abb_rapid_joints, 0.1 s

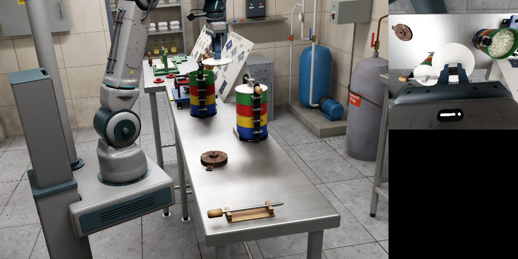R joints -4 14 19 87 -5 80 39, 508 161 287, 0 -1 -100, 26 96 0, 20. Torso joints 524. Base. Camera -201 -1028 568, 41 83 -38, 88 -47 -7
MoveAbsJ [-4.5,14.1,19.2,86.9,-4.9,80.0,39.4], vmax, fine, tool0;
g_MoveTo 19.6;
Set_torso [524.4];
Set_base [0.0,0.0,0.0];

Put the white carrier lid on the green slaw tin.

MoveAbsJ [-11.7,19.7,20.1,79.4,-6.7,81.9,52.0], vmax, fine, tool0;
g_MoveTo 0.2;
